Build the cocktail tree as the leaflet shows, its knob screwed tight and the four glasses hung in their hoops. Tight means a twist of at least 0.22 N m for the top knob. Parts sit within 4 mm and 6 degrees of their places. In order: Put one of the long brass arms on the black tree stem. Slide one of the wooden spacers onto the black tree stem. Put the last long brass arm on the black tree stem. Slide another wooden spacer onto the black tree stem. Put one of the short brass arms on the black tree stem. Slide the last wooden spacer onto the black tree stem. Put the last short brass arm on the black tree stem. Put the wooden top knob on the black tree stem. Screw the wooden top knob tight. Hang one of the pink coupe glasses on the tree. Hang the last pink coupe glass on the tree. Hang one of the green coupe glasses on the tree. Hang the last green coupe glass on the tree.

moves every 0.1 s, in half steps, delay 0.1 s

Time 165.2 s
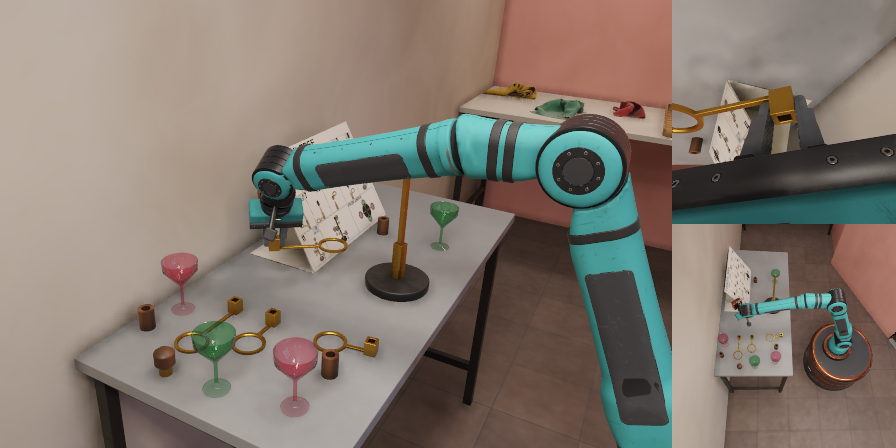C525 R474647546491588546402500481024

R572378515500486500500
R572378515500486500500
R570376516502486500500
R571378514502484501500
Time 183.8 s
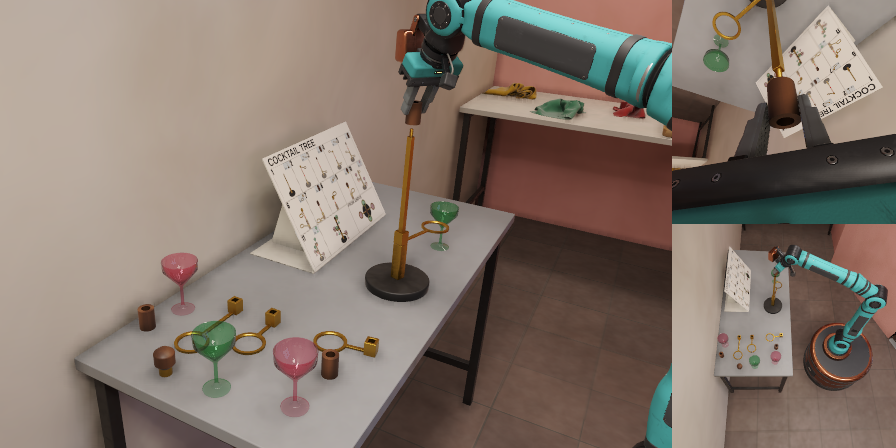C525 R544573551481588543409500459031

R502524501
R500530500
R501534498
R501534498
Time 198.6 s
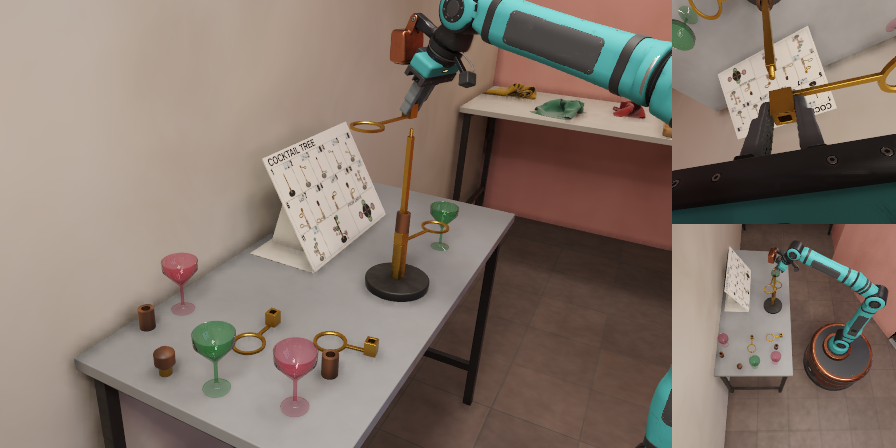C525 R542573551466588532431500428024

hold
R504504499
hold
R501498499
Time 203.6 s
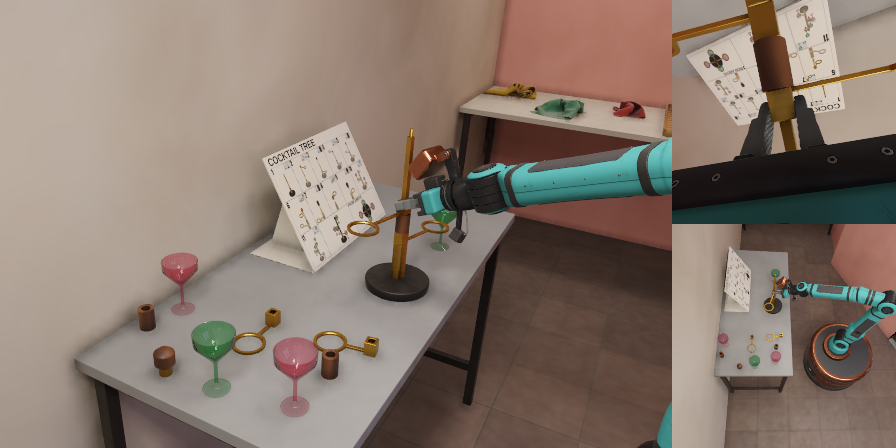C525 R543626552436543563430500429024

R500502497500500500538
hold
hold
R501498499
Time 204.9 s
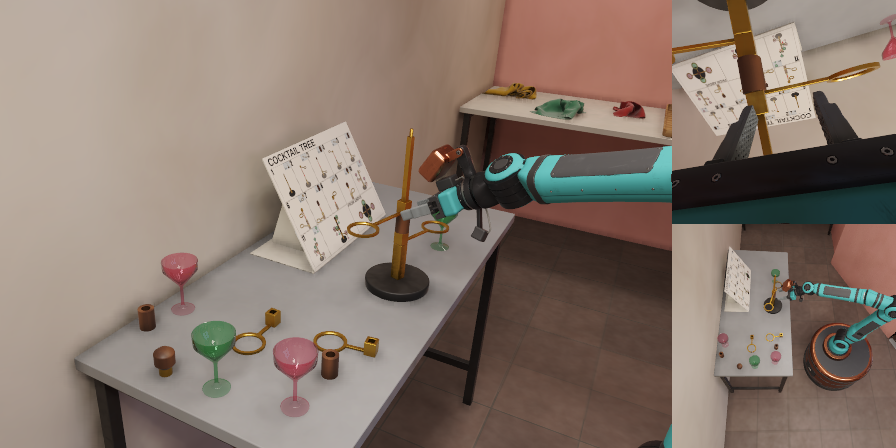C525 R546624535430552548444500417062

R468524366482476469500
R457532370483476468500
R446536374483476469500
R438542379483476468500
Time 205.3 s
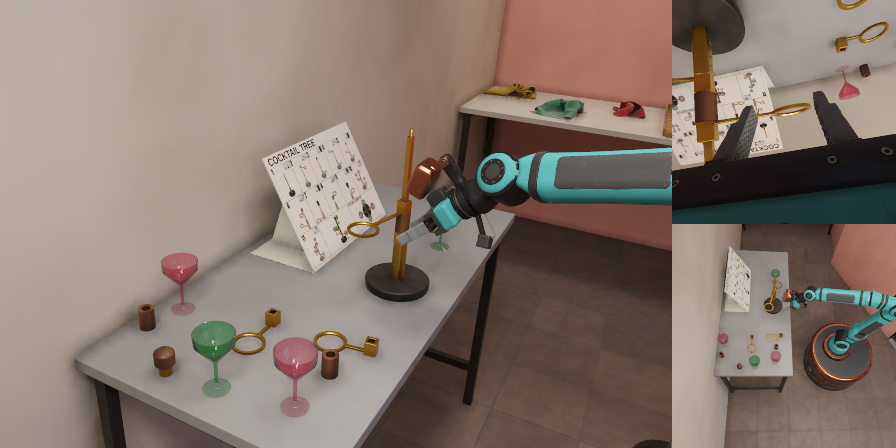C525 R540628514435568533456500410062

R432548386485476469500
R430554389488478473500
R428558391490478476500
R430558389492480479500
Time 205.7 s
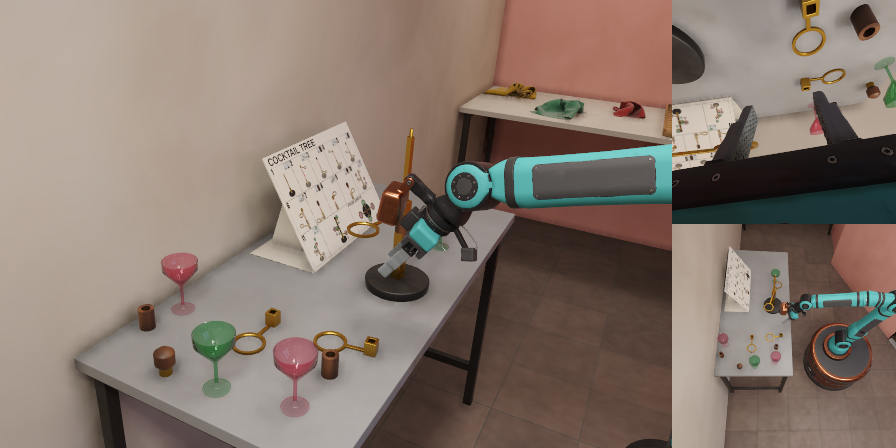C525 R530636496444580520467500406062

R431560390494480483500
R436560392493482485500
R439560399494480485500
R447558412494478485500
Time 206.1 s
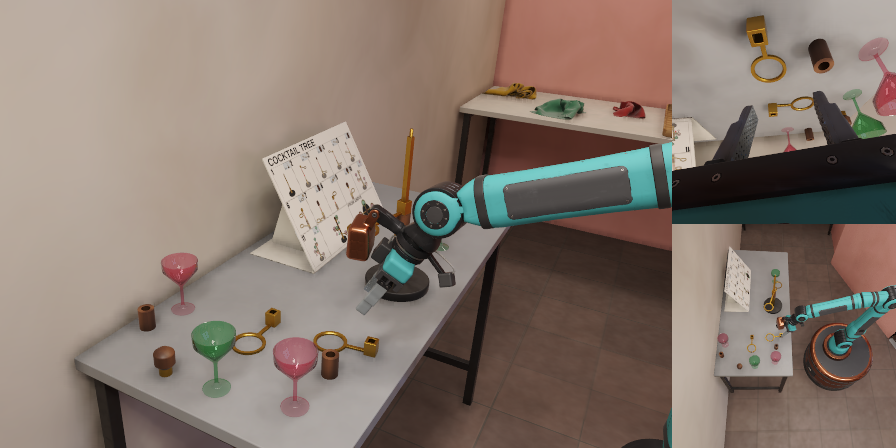C525 R519646479451586512477500403062

R455556430496478484500
R467550454495480487500
R475544472496484488500
R484530488
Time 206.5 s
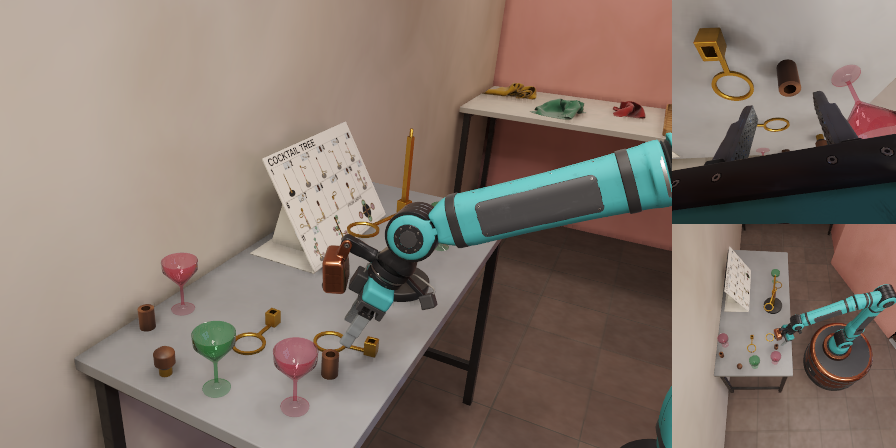C525 R512655468458591505488500401062

hold
hold
hold
R502498498
hold
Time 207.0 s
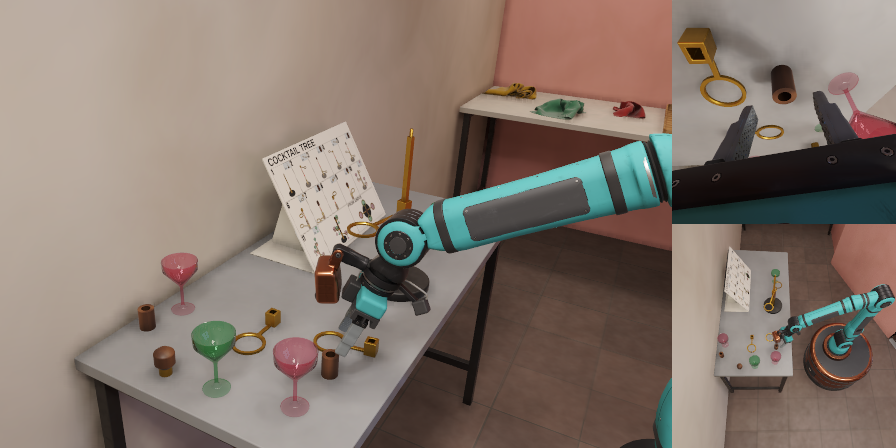C525 R510658467460591503491500400062

R498508498
R490528501
R480546502502502502500
R476558502
R476554500
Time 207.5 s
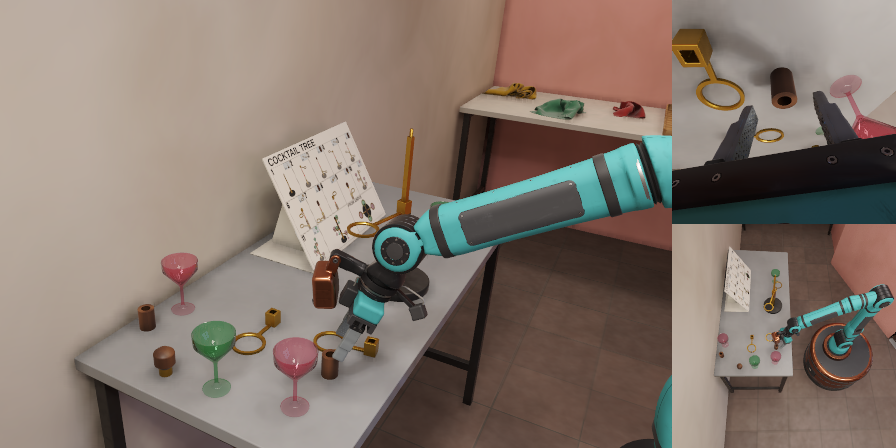C525 R508662467460591503491500400062

R482544502500500500500
R488528501
hold
hold
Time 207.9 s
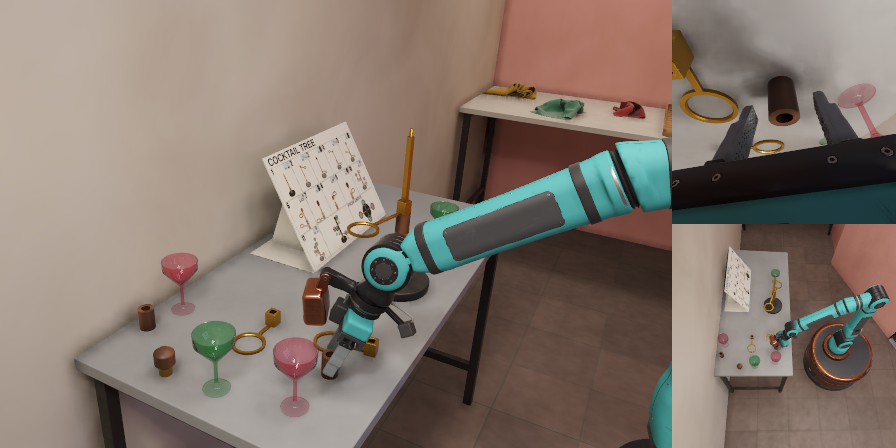C525 R505670468460591504490500400062

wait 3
R502498500
hold
hold
R502498500500500500497
hold
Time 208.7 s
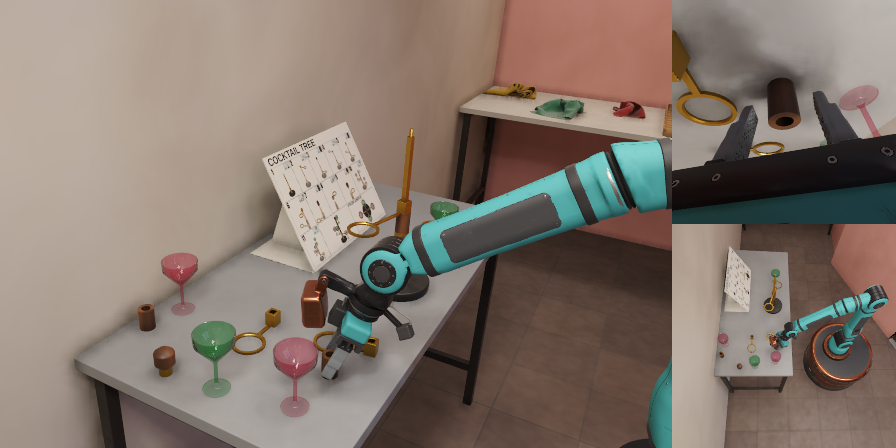C525 R504671468459591504490500400062

R502496500500500500497
hold
R502496500500500502497
hold
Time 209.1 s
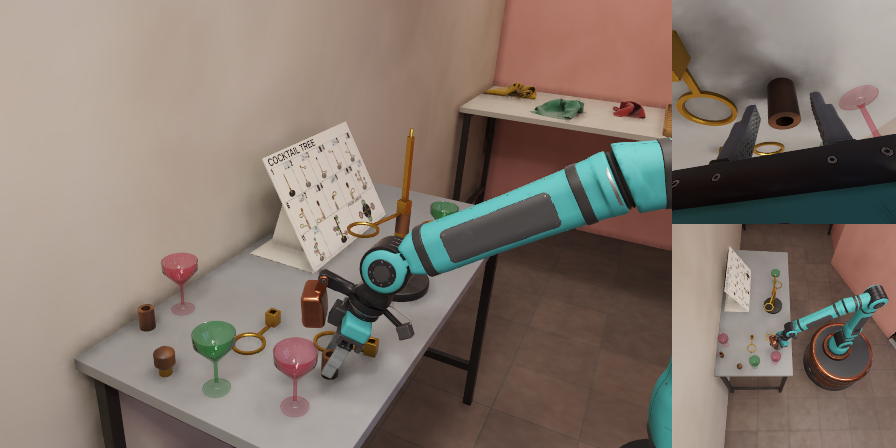C525 R504671468460591504490500400053

R504498500500500500497
hold
R502498500500500500497
hold
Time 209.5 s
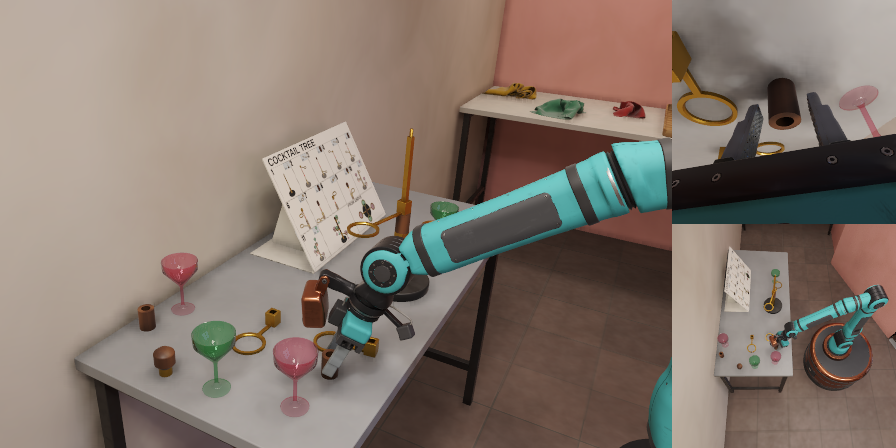C525 R505671468459591504490500400047

R502498500500500500497
hold
R502498500500500500497
hold
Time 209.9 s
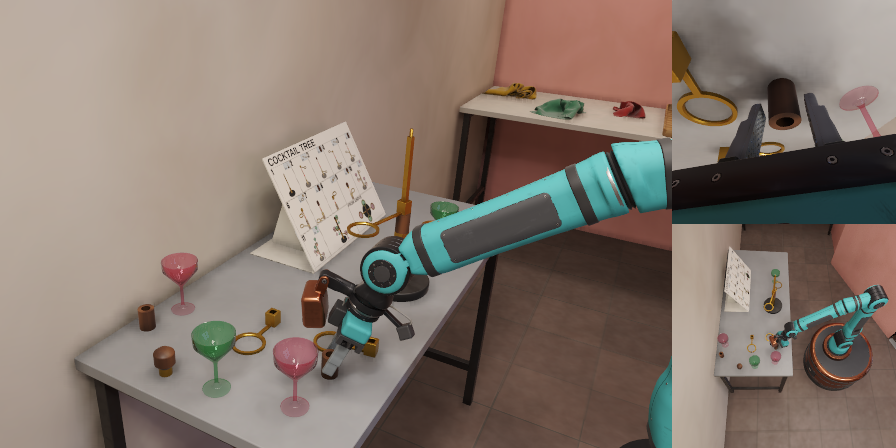C525 R505671468460591504490500400041

R502496500500500500497
hold
R502496500500500500497
hold
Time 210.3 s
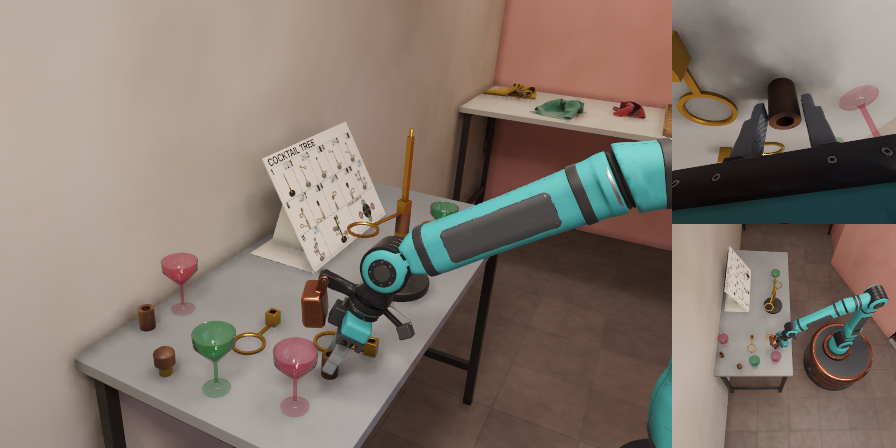C525 R504671468460591504490500400035

R502498500500500502497
hold
R502498500500500500497
hold
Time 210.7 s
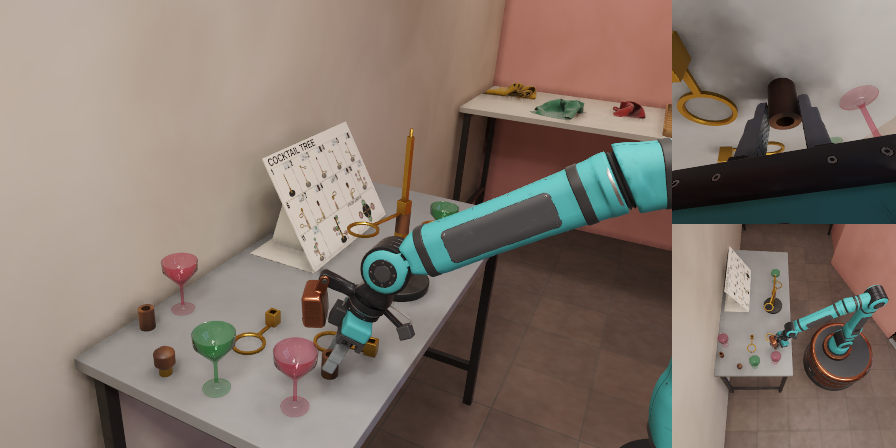C525 R504671468459591504490500400031

R502498500500500500497
hold
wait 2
R505468506500506500500
R509438513500514500500
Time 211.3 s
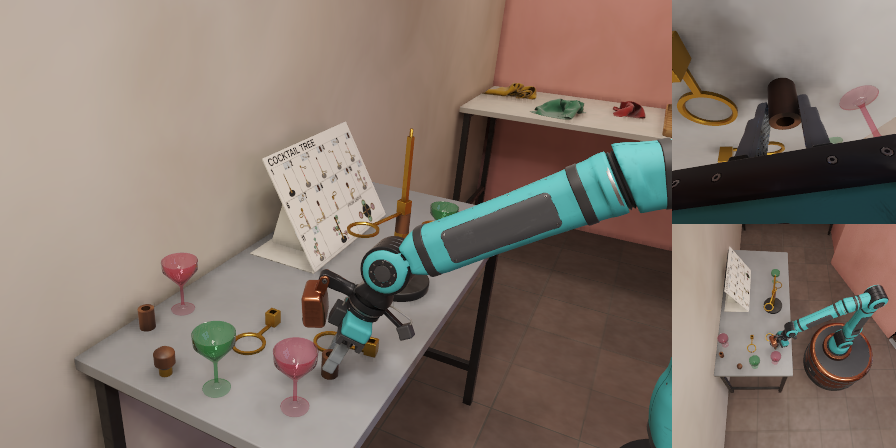C525 R504671468459591504490500400030

R517406530500524500500
R524390547500530500500
R530384562500532500500
R535382570500530500500
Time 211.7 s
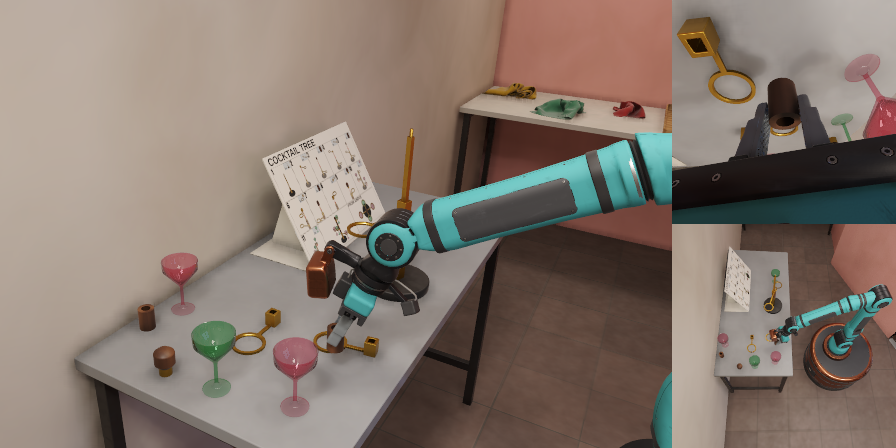C525 R507657473460591509477500403030

R540382574502526500500
R540384576502524499500
R541384577502522499500
R540384577500522500500
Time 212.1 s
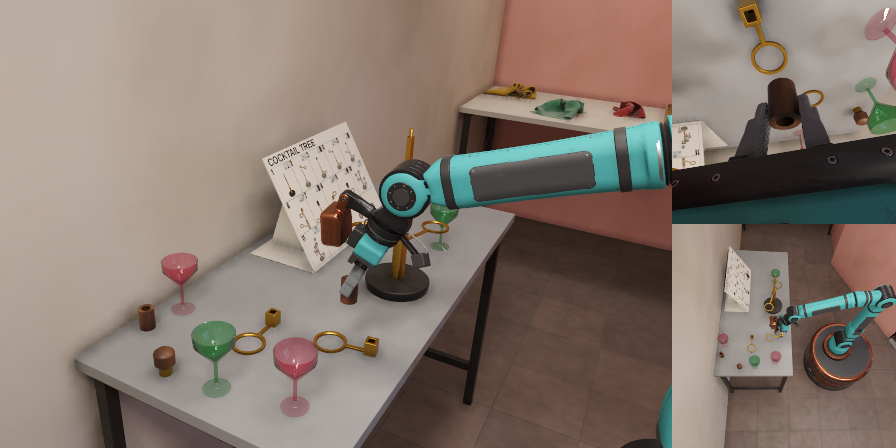C525 R513638485462591515463500407030

R540384576500520500500
R539384577502520499500
R540384576503520501500
R540386576503520501500
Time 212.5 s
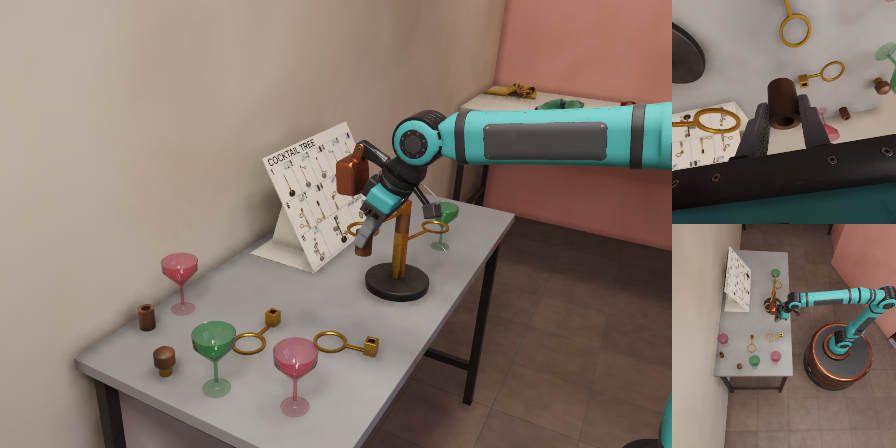C525 R519619498464591519452500412030

R540386576502520499500
R542386578502520499500
R541388580500522500500
R542390583500524500500
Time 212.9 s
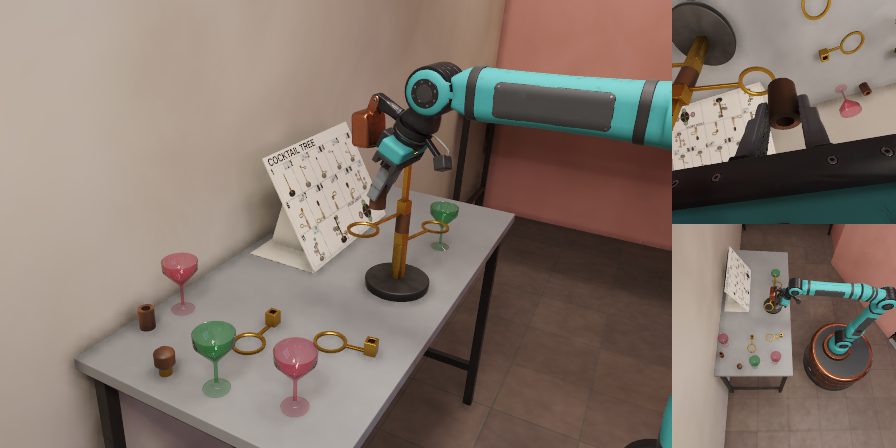C525 R525601511466591523443500418030

R542394586500526500500
R543398588502528499500
R545404595502530499500
R549408599503534500500
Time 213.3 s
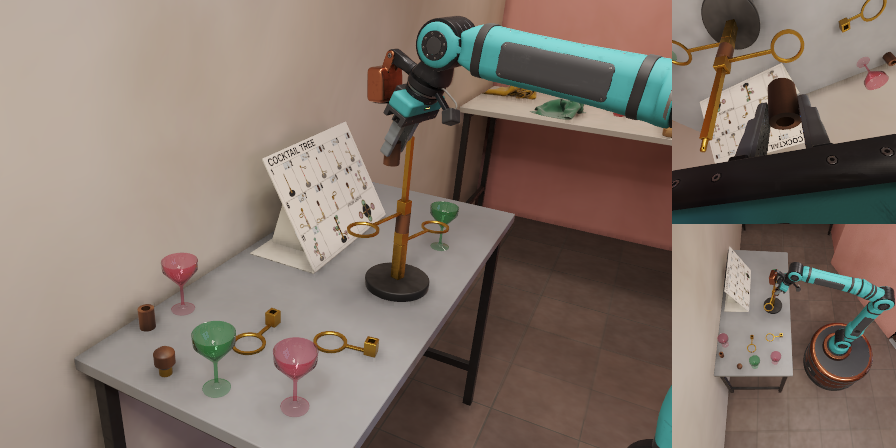C525 R532584525470591528431499427030

R549420604503538500500
R548432604503542500500
R545454597501542498500
R539474583500538500500
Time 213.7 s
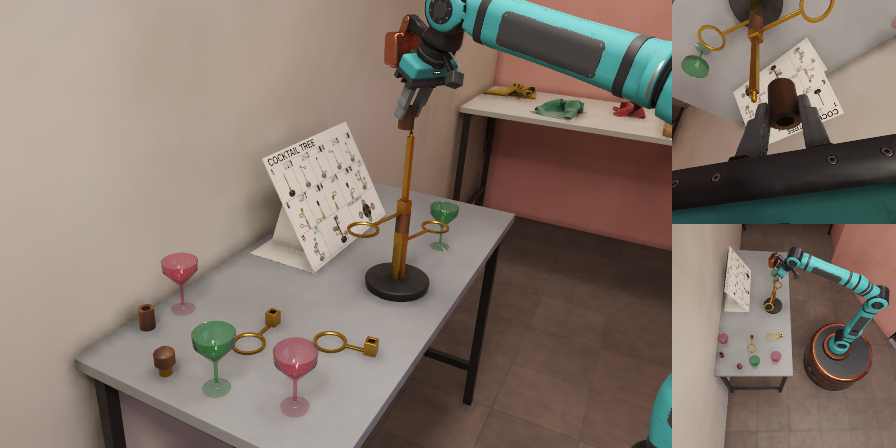C525 R540571541476591534417500444030

R527500558501528498500
R516520532501520498500
R509520514
hold
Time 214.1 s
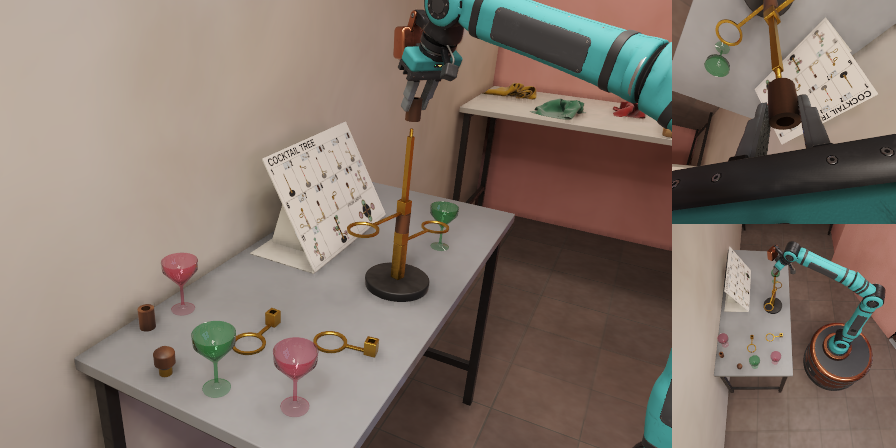C525 R544572551483591537410500457030

R502504501
hold
hold
hold
hold
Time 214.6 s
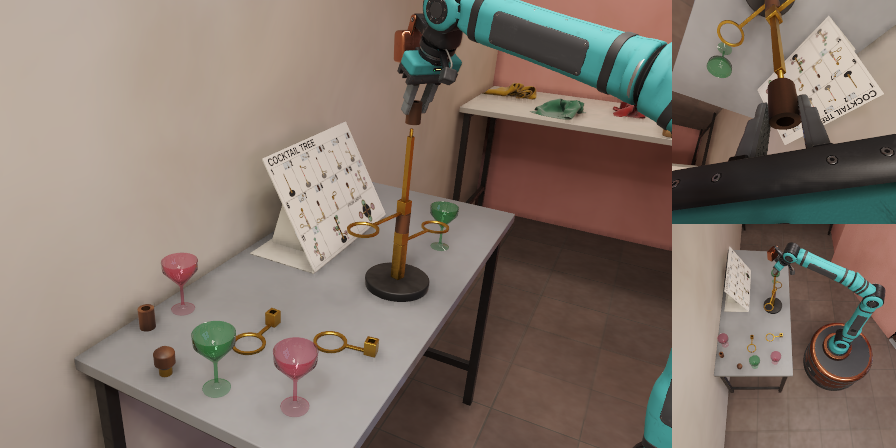C525 R544573551483591538409501459030

hold
R502498496
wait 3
R500504500501500503500
R500512500
R500524500
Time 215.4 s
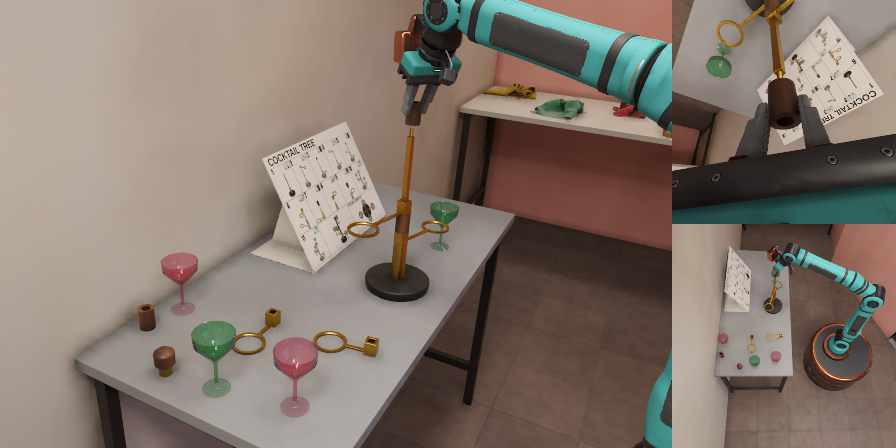C525 R544573551483591538409500459030

R503530499
R503534499
R503534499
R501532498
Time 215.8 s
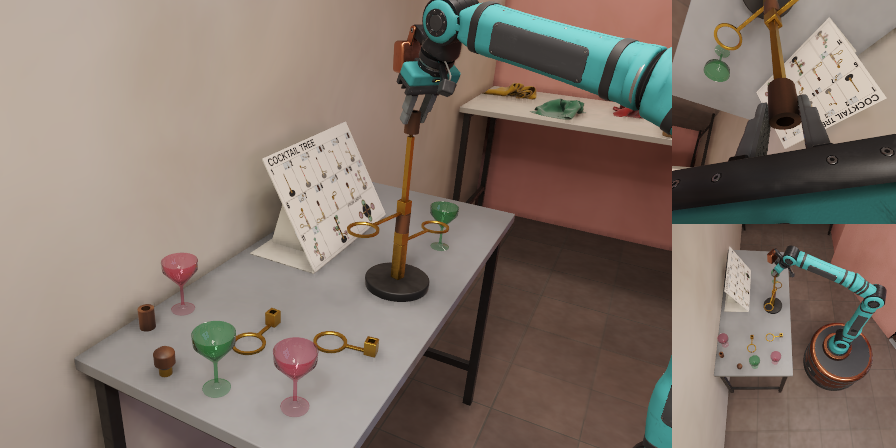C525 R544579551482591538409500459030

R502534496
R501538498
R501546498
R501540498
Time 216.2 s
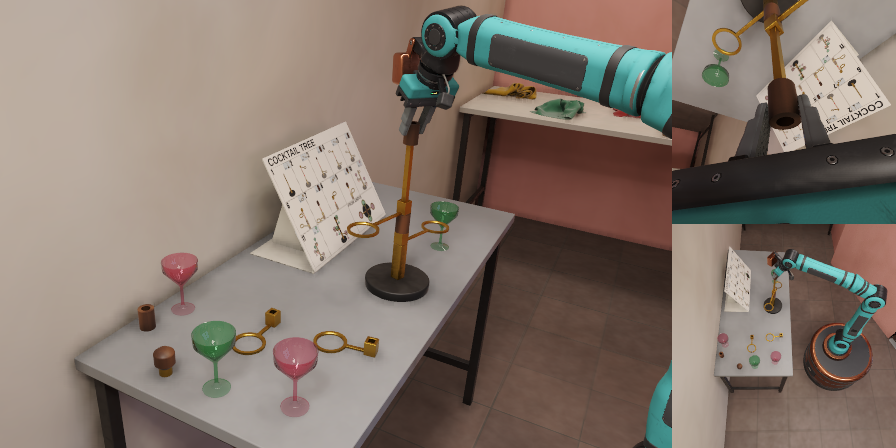C525 R544585551482591538409500459031

R501528498
R503514499
hold
hold
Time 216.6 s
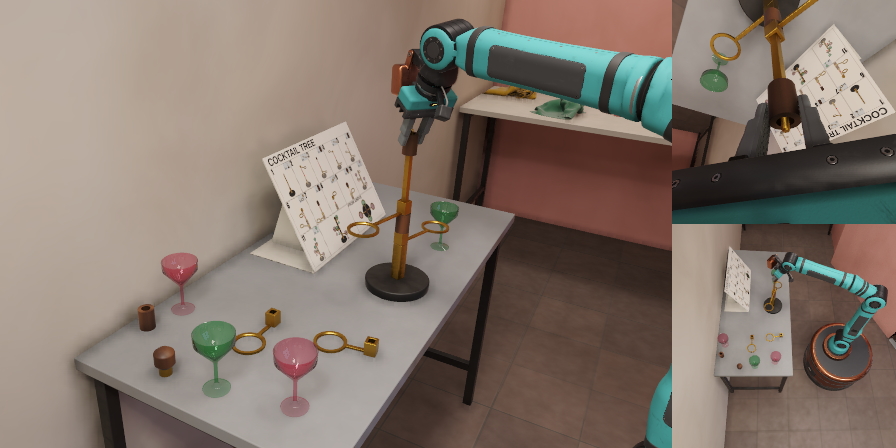C525 R544590551482591538409500458030

hold
R501498498
hold
R501498498507500503500
R500500500522500510500
R500502500534500518500
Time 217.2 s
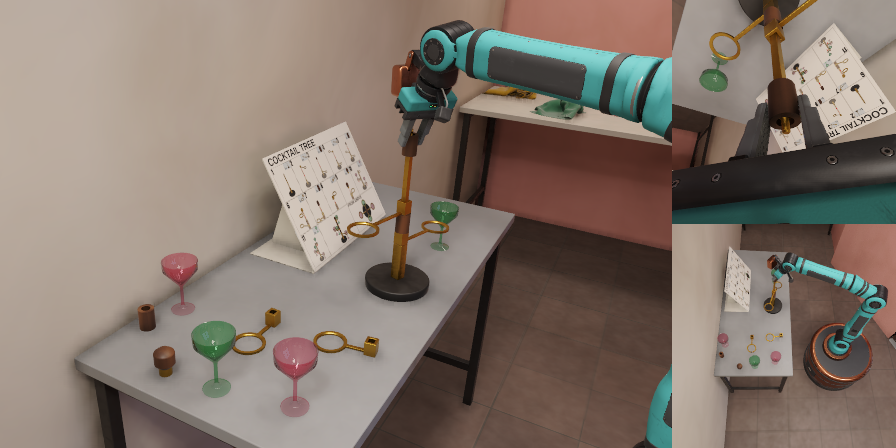C525 R544590552482590540409500459031

R499504502543500522508
R499506502545500521500
R499508502547500522500
R501510503547500522500
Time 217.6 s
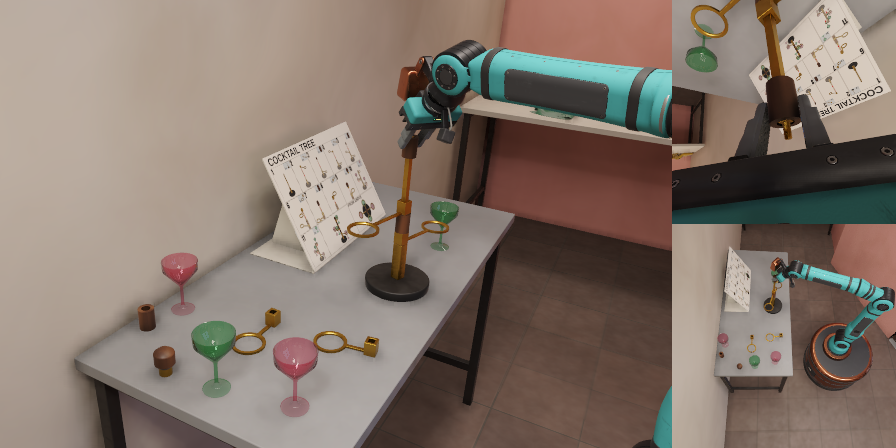C525 R544591552473576559409500459031

R501512503547500521500
R502512501546500521500
R500514500544500520500
R500524500536498516500
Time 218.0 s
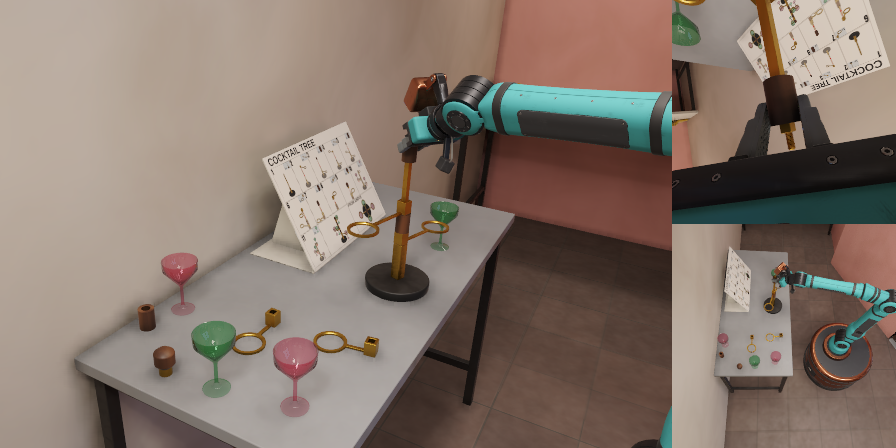C525 R544593553466555576409500459031

R501544498
R501562498509498504500
R501572498
R501576498
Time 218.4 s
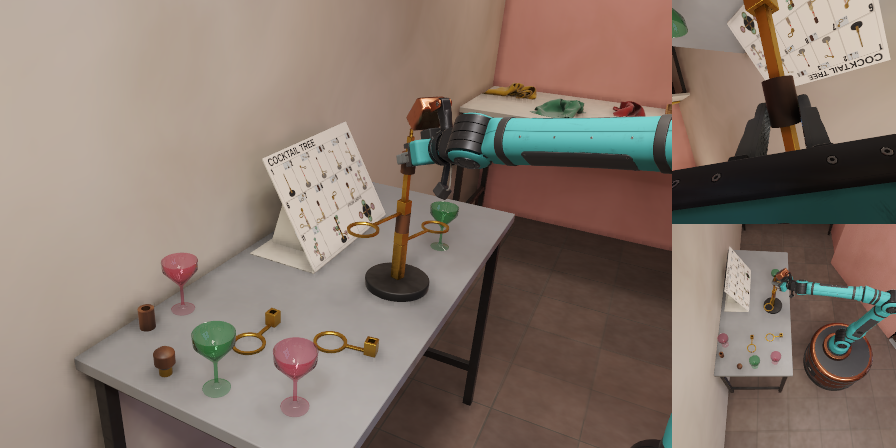C525 R543601553462543582409500458031

R501578498
R501570498
R501554498
R502536496
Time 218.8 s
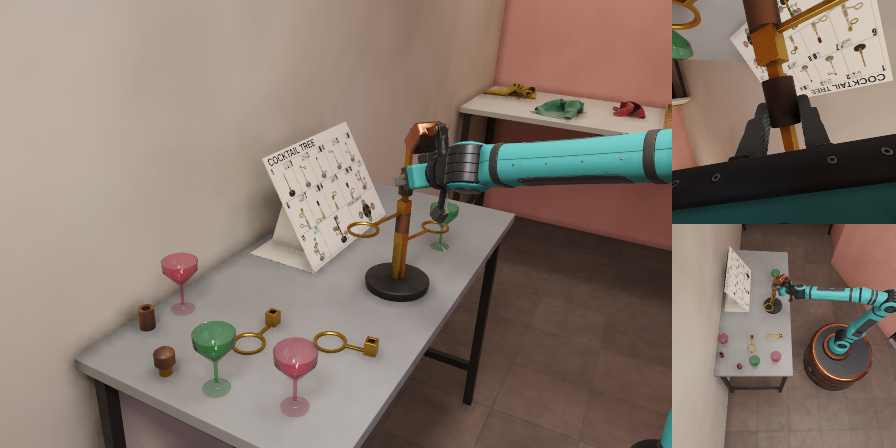C525 R543613553462543582409500458031

hold
hold
hold
hold
R501502498498500499527
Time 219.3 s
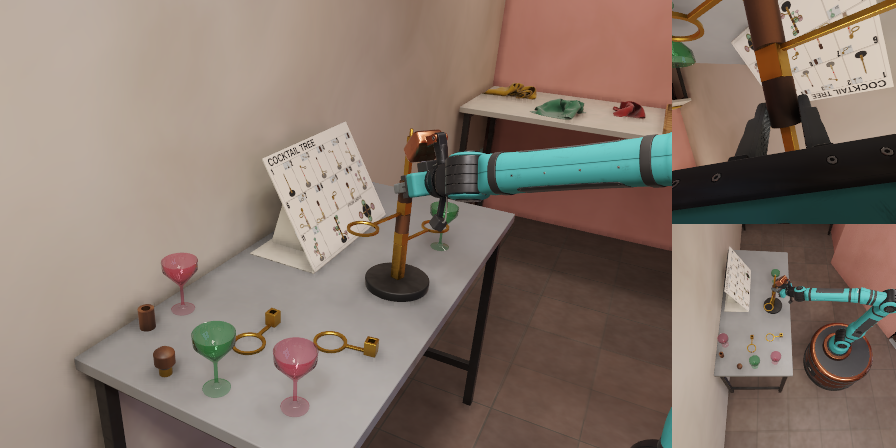C525 R543616553462543582409500458031

hold
hold
hold
hold
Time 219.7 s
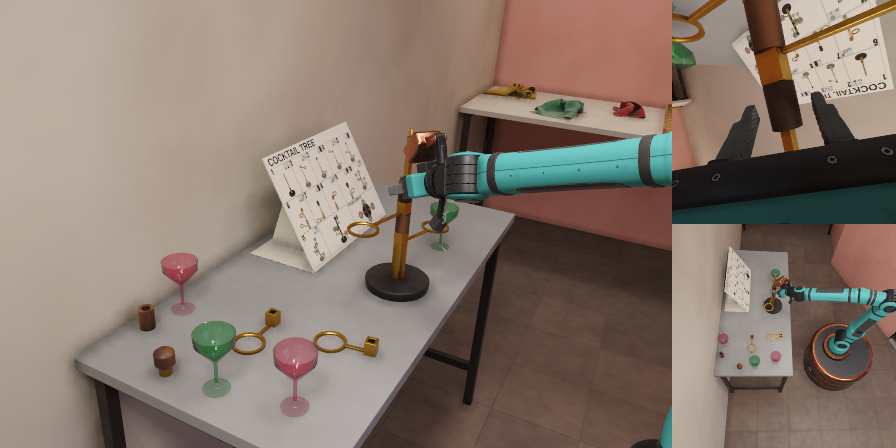C525 R543617553462543582409500458058

hold
R513486473
R523474445498500499500
R526472415493496497500
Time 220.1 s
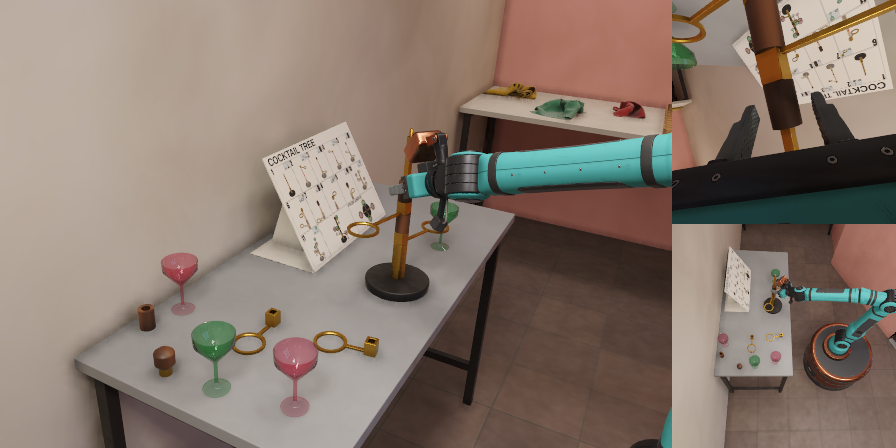C525 R544616551462543582409500458058

R517484397485494493500
R493512387478486490500
R471538380475482488500
R453558378472476484500
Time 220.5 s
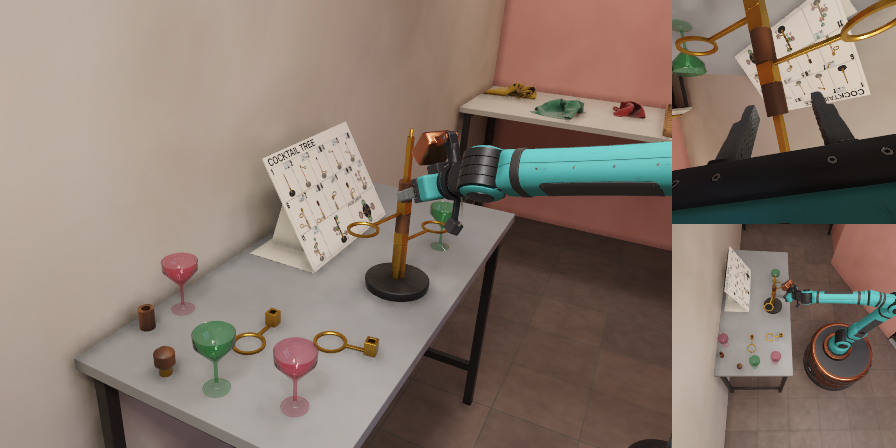C525 R546614534461551576411500454058

R438570383471474482500
R424576392471470481500
R412580403470470479500
R401580418471468478500
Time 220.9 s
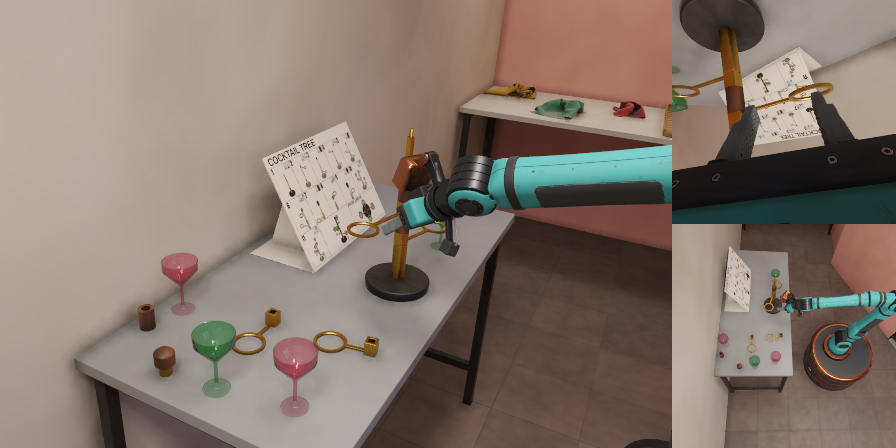C525 R536626516457566562418500442058

R389576435473470480500
R381574453475472480500
R375570467479474481500
R372568478481476482500
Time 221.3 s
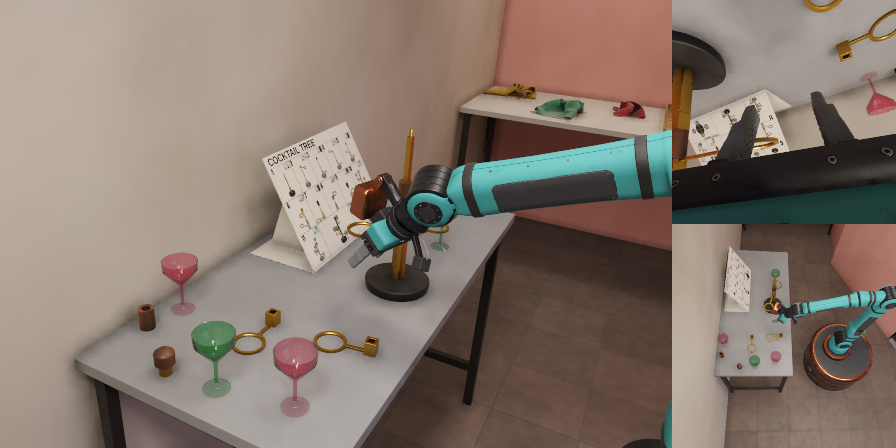C525 R518638506457579544429500430058

R370566485485478484500
R372564490486478485500
R377562495488478486500
R393558499490476488500
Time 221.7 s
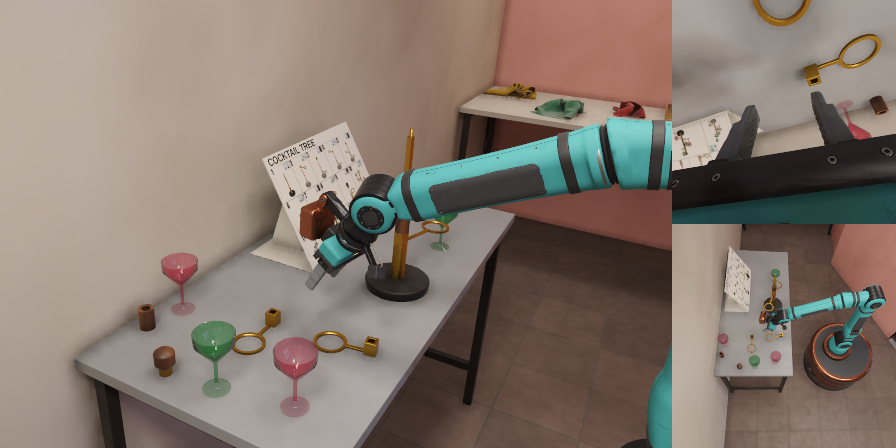C525 R497649504460586532438501421058

R413554501491476492500
R438548502494478495500
R457542504496484498500
R477528505499490498500
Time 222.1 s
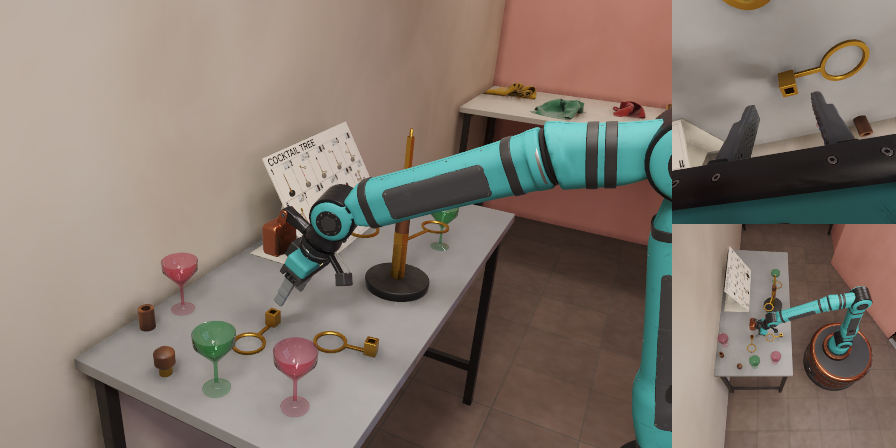C525 R482658504462589523449500414058

hold
hold
hold
hold
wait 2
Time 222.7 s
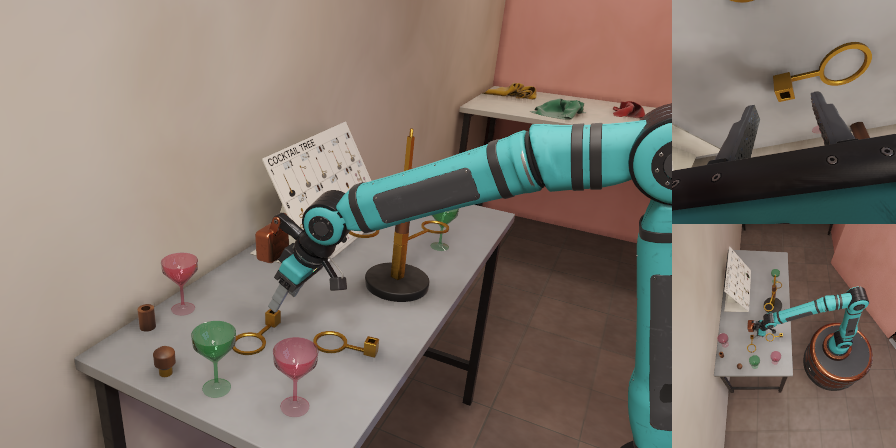C525 R480661504461590522451500413058

R503496501
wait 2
R492516507
R482536512500498500500
R474554515
R474558515
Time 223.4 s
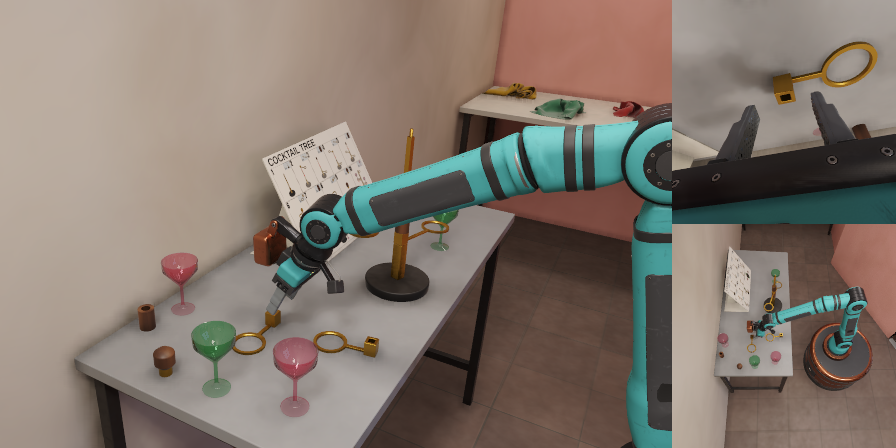C525 R478665506461590521452500412058

R481548511
R487536509
R494520506
hold
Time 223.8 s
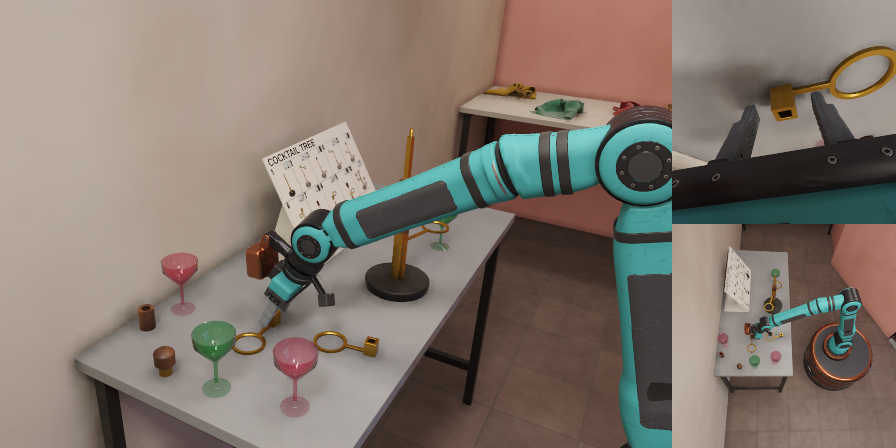C525 R475673507462590521452500412058

R500500500
hold
hold
R502496499500500500495
hold
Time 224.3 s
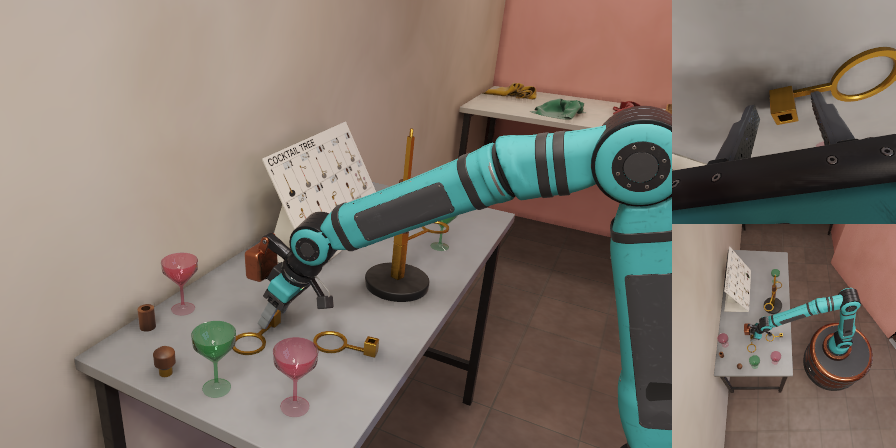C525 R474674508461590521452500412058

R503496501500500500495
hold
R503498501498500501495
hold
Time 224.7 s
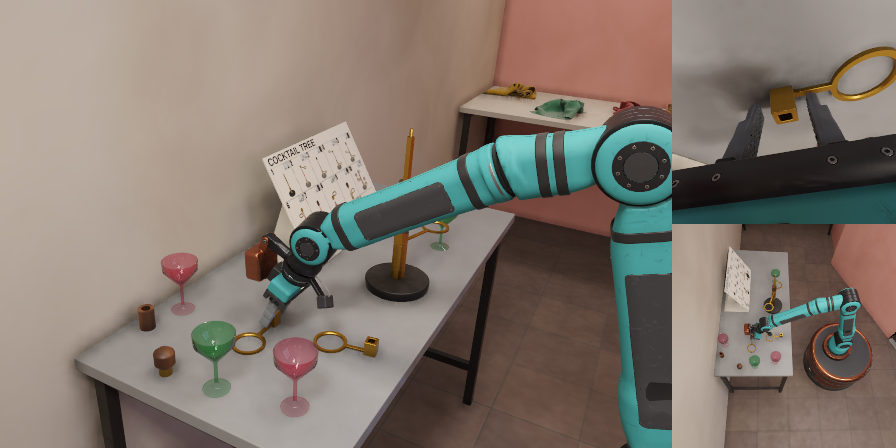C525 R474674508461590521452500412043

R502498499500500500495
hold
R502496499500500500495
hold
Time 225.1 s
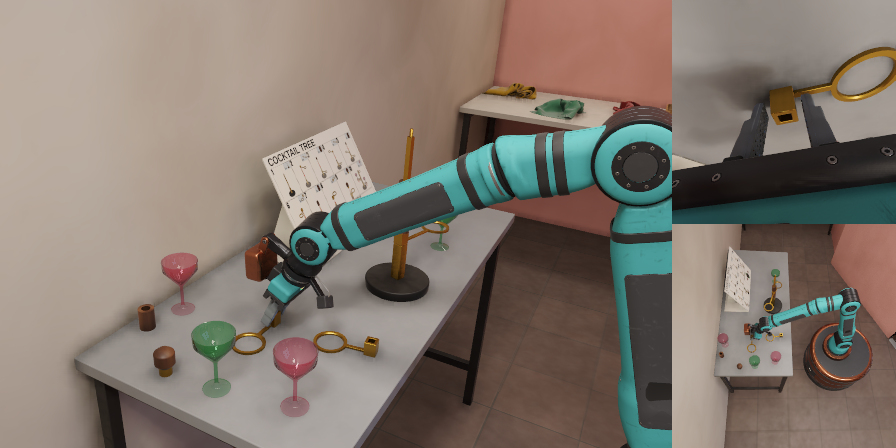C525 R474674508462590521452500412033

R503496501500500500495
hold
R503498501500500500495
R502498499
